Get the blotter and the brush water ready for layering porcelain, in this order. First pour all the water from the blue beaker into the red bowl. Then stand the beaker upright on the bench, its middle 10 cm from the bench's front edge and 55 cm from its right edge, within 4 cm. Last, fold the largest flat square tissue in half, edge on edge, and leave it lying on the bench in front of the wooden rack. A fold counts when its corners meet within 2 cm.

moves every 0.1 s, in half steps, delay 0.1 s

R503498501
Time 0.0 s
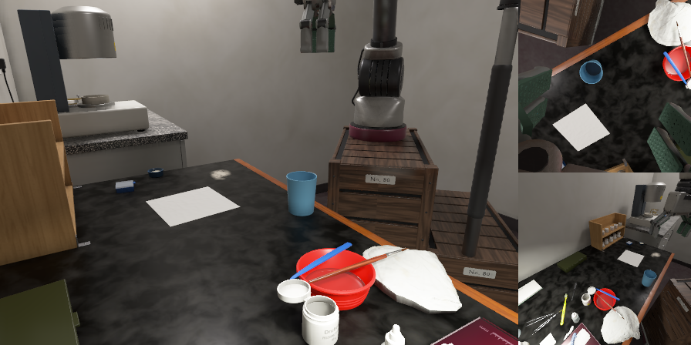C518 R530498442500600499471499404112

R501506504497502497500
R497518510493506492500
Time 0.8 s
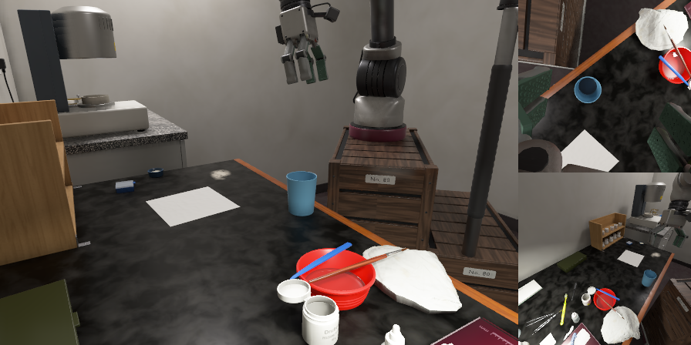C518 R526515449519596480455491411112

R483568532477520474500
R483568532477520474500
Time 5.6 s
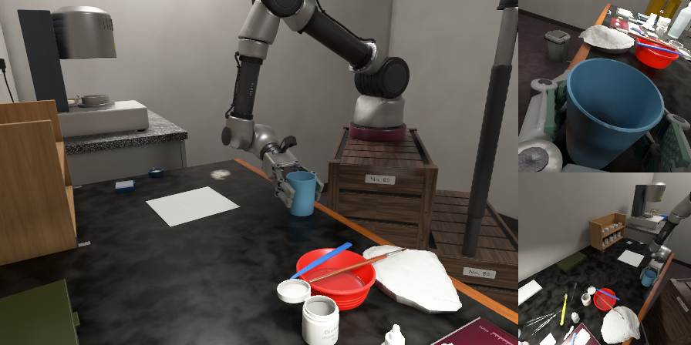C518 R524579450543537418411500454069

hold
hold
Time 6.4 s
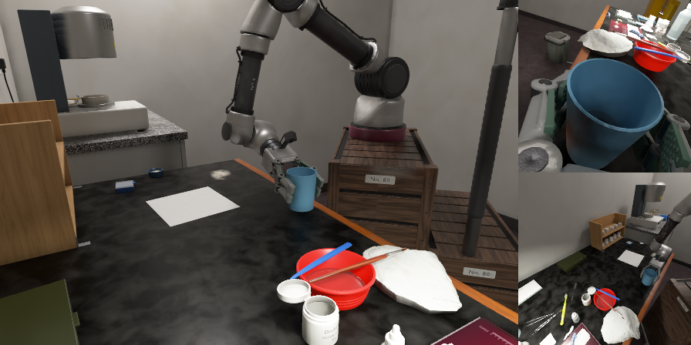C518 R524575450543537418411500454069

R496426456495494510500
R494442429491492516500
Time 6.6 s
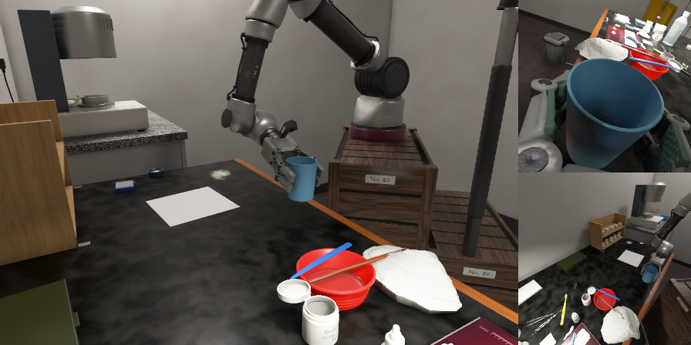C518 R524567448543538418412498453069

R493468409489490521500
R491486398488490524500
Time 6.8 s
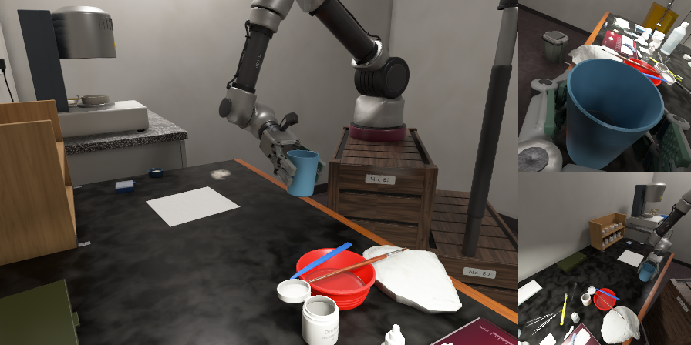C518 R523562439543538418414490450069

R489498395486490525500
R488500395486490525500
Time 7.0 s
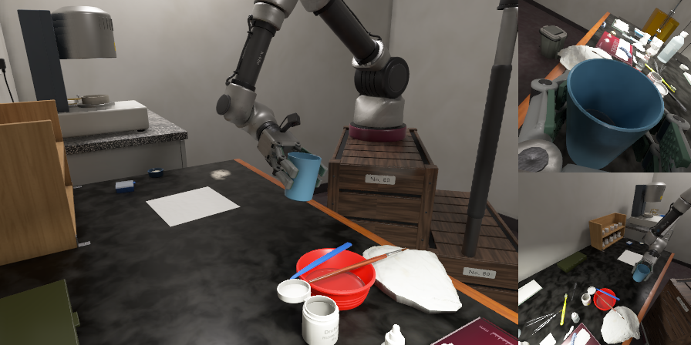C518 R522562429543538418417481447069

R488500397486490525500
R490500397486490525500
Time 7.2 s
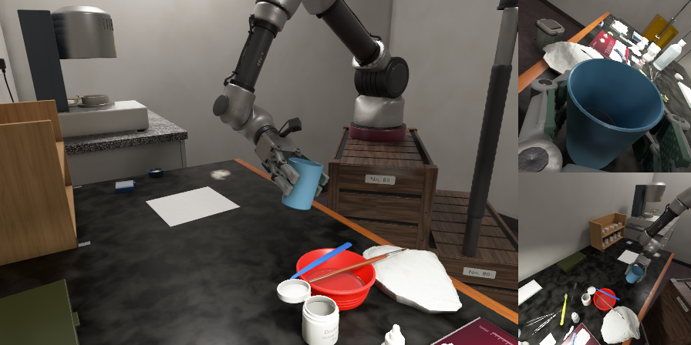C518 R521562418544538418421472445069

R490498397486490525500
R490498397486492525500
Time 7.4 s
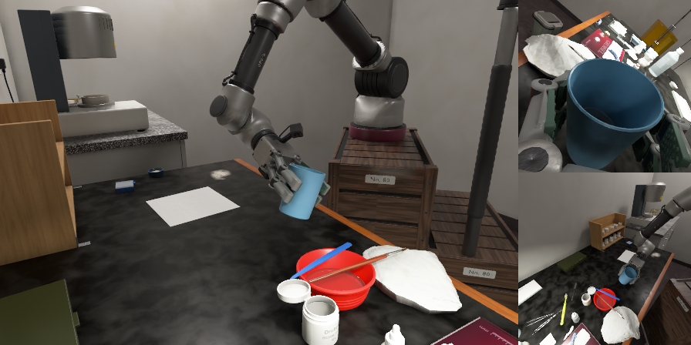C518 R520562407544537418426463443069

R488498395488492524500
R488500395489490526500
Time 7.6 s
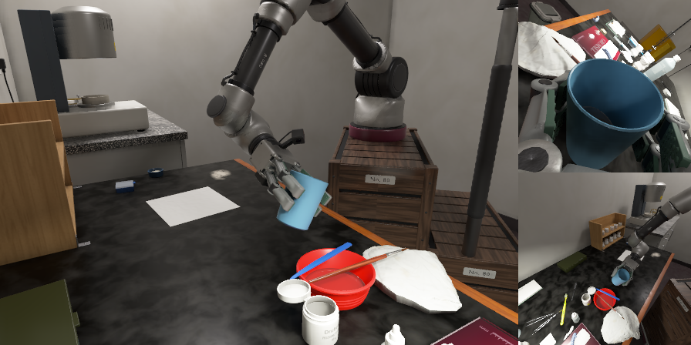C518 R519562397544537418432454443069

R488500395487490527500
R490500397486492525500
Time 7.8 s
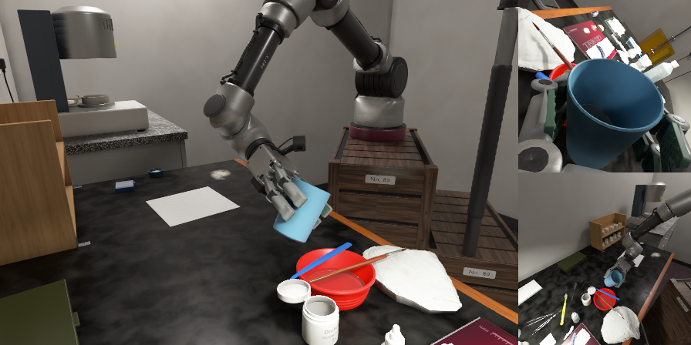C518 R517562386544538419439446442069

R490498403488492524500
R490498412489492521500
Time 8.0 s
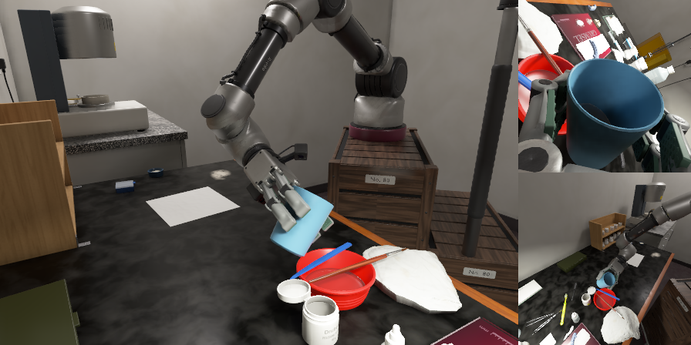C518 R517562375544538418445439443069

R493498432489494517500
R496500456492498512500
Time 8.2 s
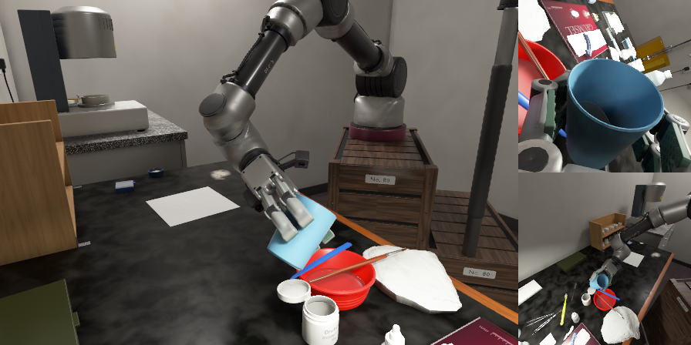C518 R515562366544538419452433443069

R498498479
R498498494499500503500
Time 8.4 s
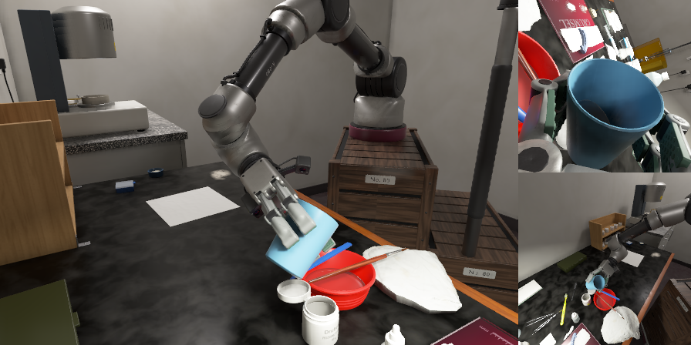C518 R515562362543537418454430445069

hold
hold
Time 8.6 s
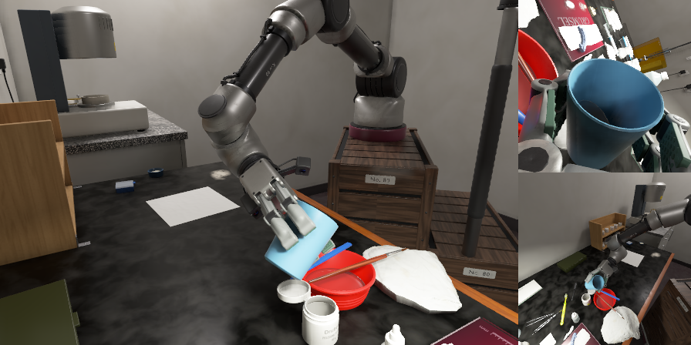C518 R515562362543537418455430445069

hold
hold
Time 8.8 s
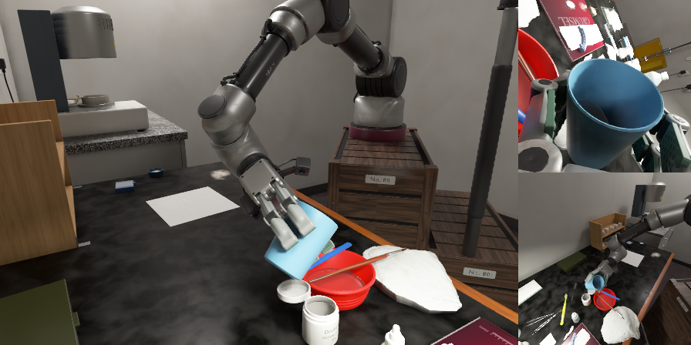C518 R515562362543537418455430444069

hold
R501498504
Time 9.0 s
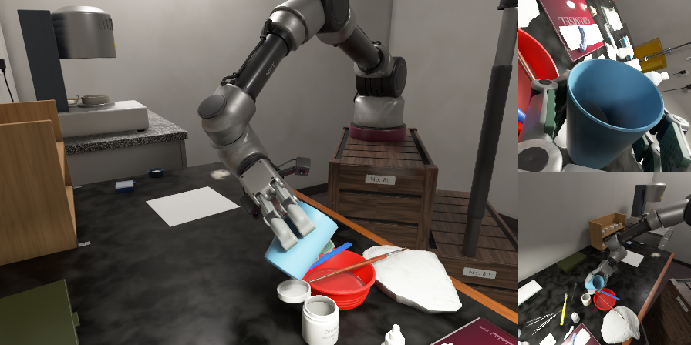C518 R515562362543537418455430444069

hold
R501496504
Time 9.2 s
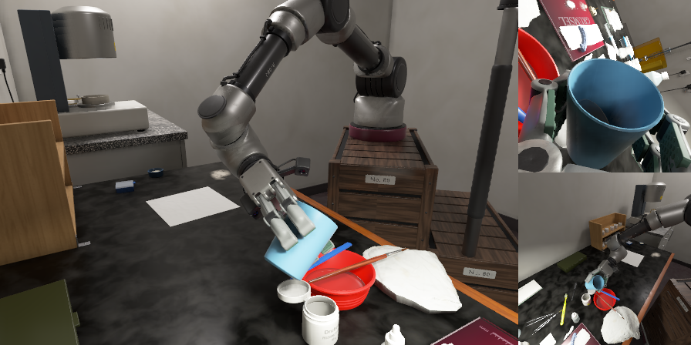C518 R515562362543537418455430445069

hold
hold
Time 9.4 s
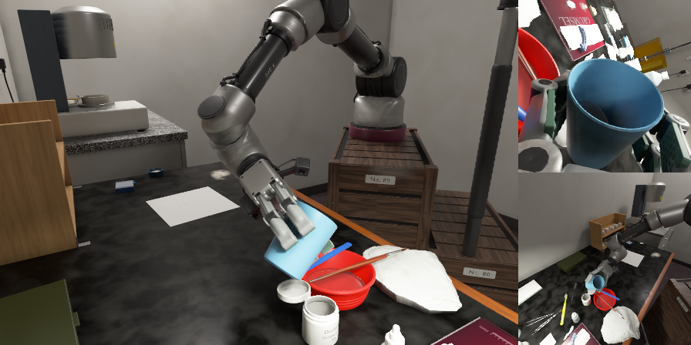C518 R515562362543537418455430445069

R504498499497496508500
R506500493492492518500
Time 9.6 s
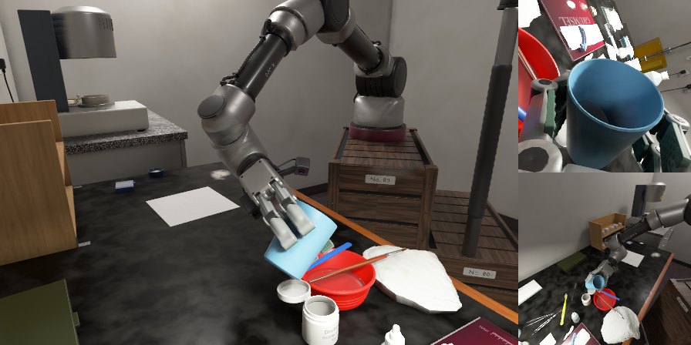C518 R515562363543537418455430445069

R509504490487490527500
R509504490486488529500
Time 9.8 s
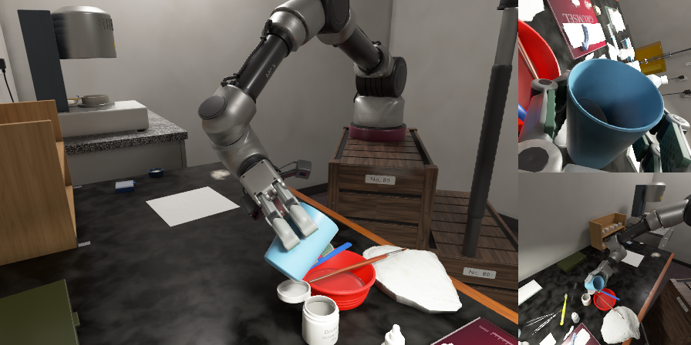C518 R515563362543538418462425446069

R510502494486486529500
R511498496487488527500
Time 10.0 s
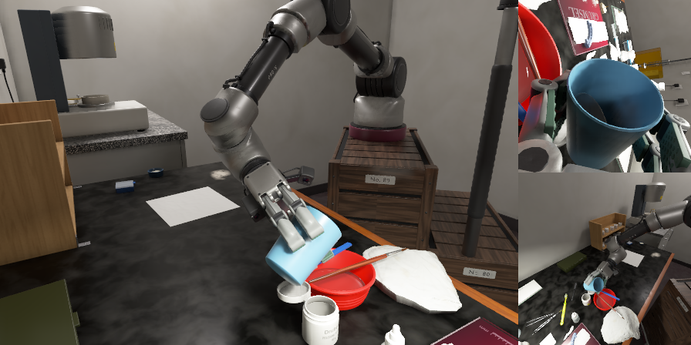C518 R516564361543538418473419448069

R510496498487490522500
R509496501488492520500
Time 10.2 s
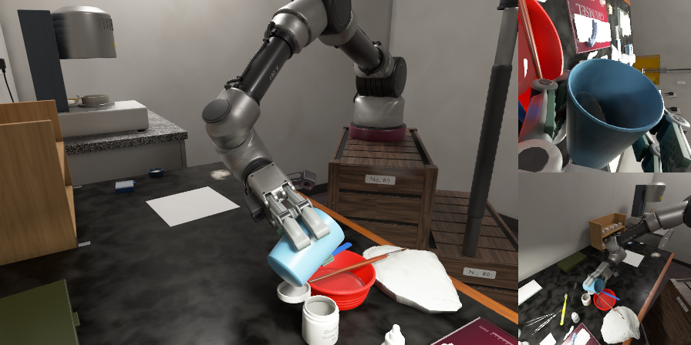C518 R517564360543538418482414451069

R507496502492492518500
R508496503491492516500
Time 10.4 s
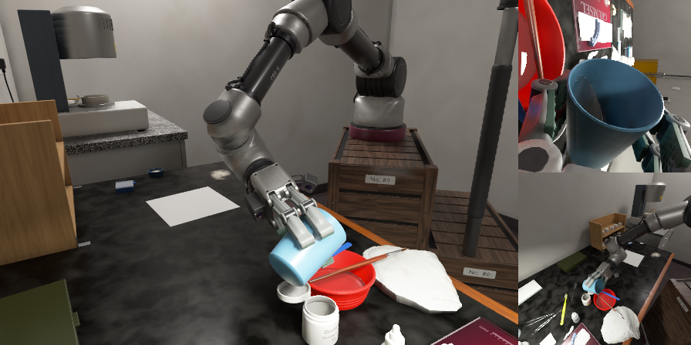C518 R518564360543537418490412455069

R507496502491492516500
R507494502491492516500
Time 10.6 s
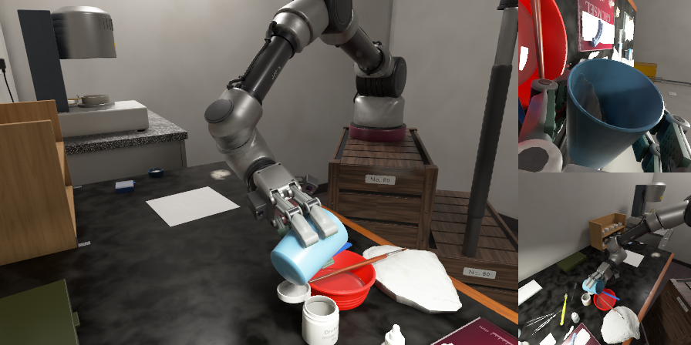C518 R518564360543537418496410457069

R507492502493492516500
R508492503493494516500
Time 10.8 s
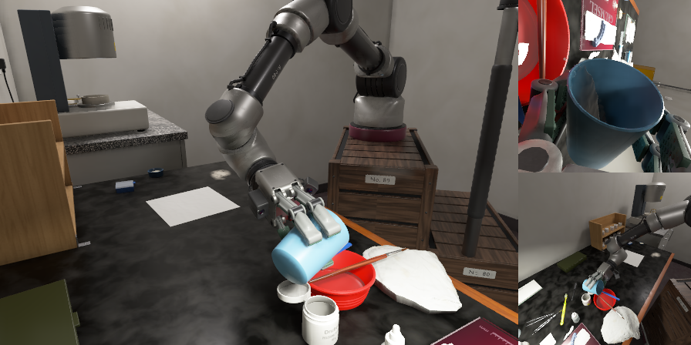C518 R519563360543538418503409460069

R508494503491494516500
R507492502491492516500
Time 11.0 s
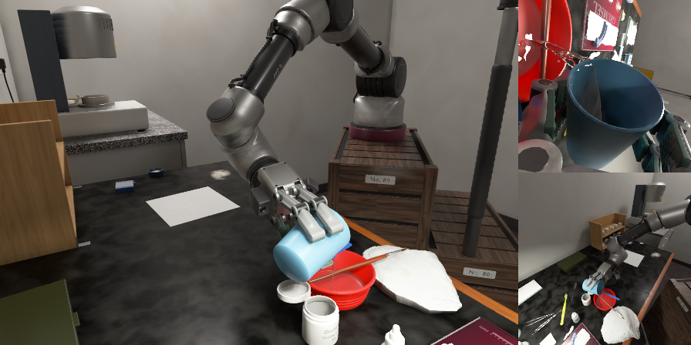C518 R519563360543538418508408462069

R505492502491492516500
R507492502491492516500
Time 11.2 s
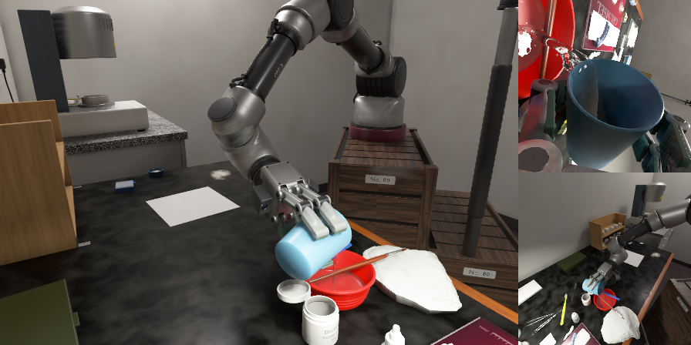C518 R520563360543538418515407465069

R508494503491492516500
R508494503493492516500
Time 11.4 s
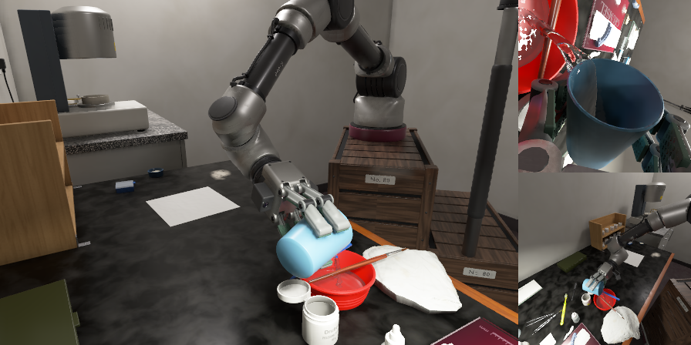C518 R520562361543537418521407469069

R508494503491492516500
R510492503490492519500
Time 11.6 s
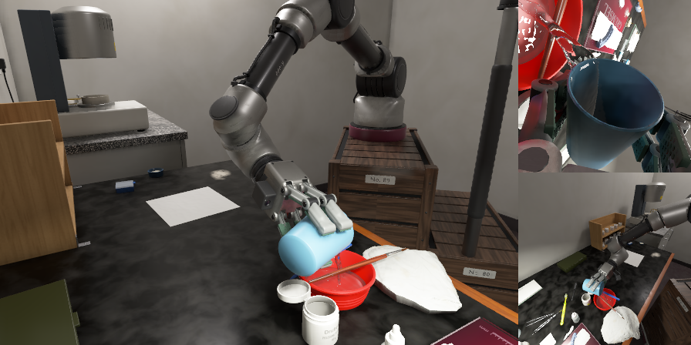C518 R521562361543538418527408472069

R511492506489492521500
R512490508488490524500
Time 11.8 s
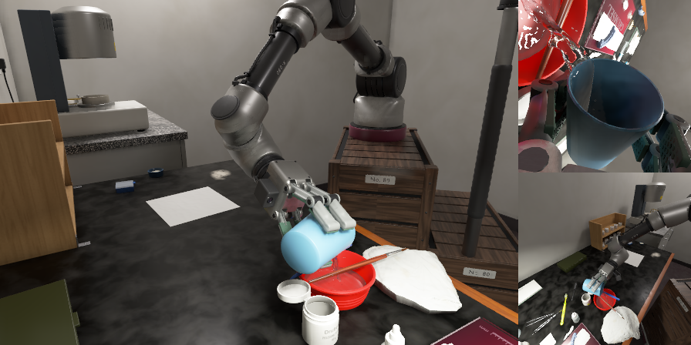C518 R521562361543538418534409476069

R514490509487486527500
R514490508486486529500
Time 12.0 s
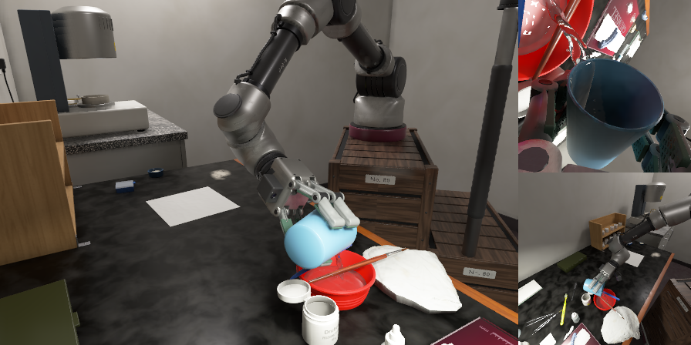C518 R522561362543538418543411482069

R514492508486488525500
R511494506490490519500
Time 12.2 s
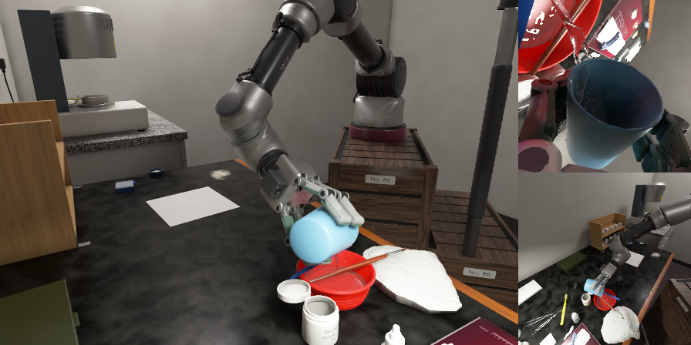C518 R524561363543538418552416488069

R506496504494494511500
hold
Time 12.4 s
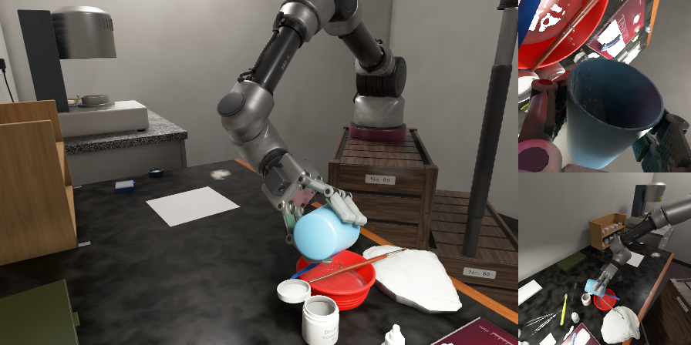C518 R525560363543538418557418493069

R503496501
hold
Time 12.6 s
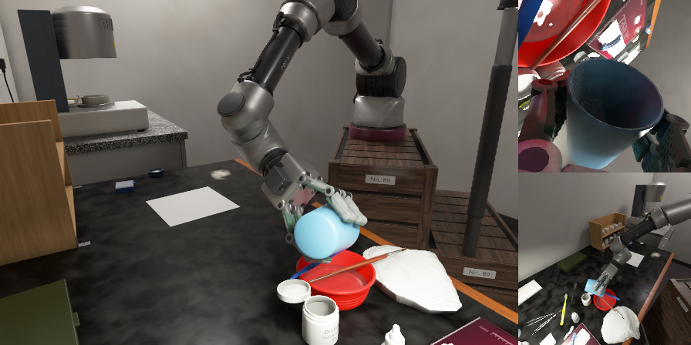C518 R524560363543537418558419494069

hold
hold
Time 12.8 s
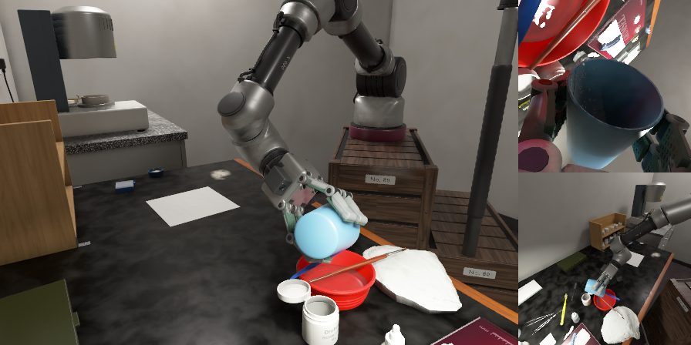C518 R525560363543537418558419494069

hold
R503496501
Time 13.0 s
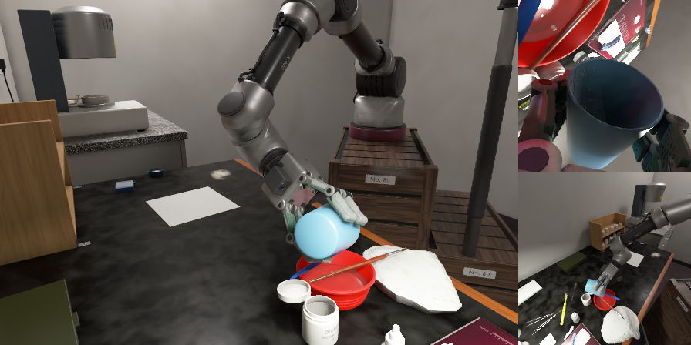C518 R525560363543537418558419494069

hold
hold
